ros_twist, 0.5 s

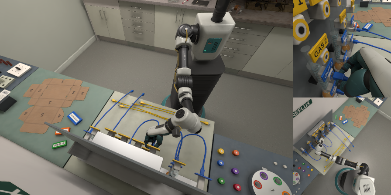R 700 -394 1024, 60 -21 -77, -34 -94 0, 2, tips 13 36 124, 15 61 125, 6 45 63, -10 43 56, -22 42 51. Base. Camera 859 -385 1679, -57 -5 -82, -3 100 -4

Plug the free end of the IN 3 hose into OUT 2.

twist: {linear: {x: -0.032, y: 0.007, z: -0.001}, angular: {x: -0.02, y: -0.05, z: 0.25}}
gripper: {position: 0.012}
thumb: {thumb_x: -0.008, thumb_y: -0.068, thumb_z: 0.021}
index: {index_x: -0.011, index_y: 0.066, index_z: 0.023}
middle: {middle_x: 0.000, middle_y: -0.002, middle_z: 0.010}
ring: {ring_x: 0.000, ring_y: -0.005, ring_z: 0.008}
little: {little_x: -0.001, little_y: -0.001, little_z: 0.007}
cmd_vel: {linear: {x: 0.001, y: 0.000}, angular: {z: 0.001}}
